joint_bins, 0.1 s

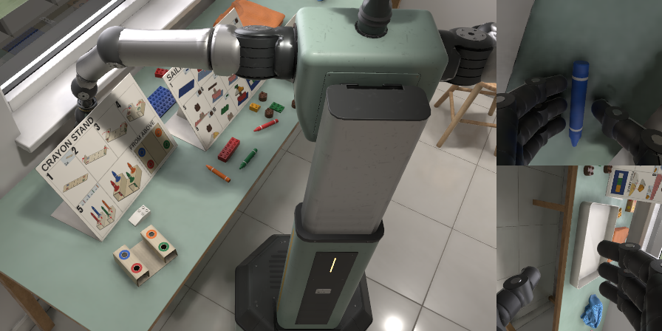R joints 77 91 -101 117 -29 22 45, 458 -301 263, 34 69 -64, 14 64 75, 56, tips 0 -48 145, 23 26 146, 0 26 147, -23 27 147. L joints 62 76 -121 55 -33 18 -13, 305 755 20, 2 9 -100, 11 99 9, 23, tips 0 21 145, 23 -20 147, 0 -19 147, -23 -20 147. Torso joints 825. Base. Camera -815 291 1336, 61 -3 -79, -1 -100 3

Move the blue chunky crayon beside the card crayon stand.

128 128 128 128 128 128 128 113 128 128 128 128 128 128 128 128 128 128 128 128 128 128 128 128 128 128 128 28 128 127 128 128 129 128 128 130 128 128 129 128 128 128 128 128
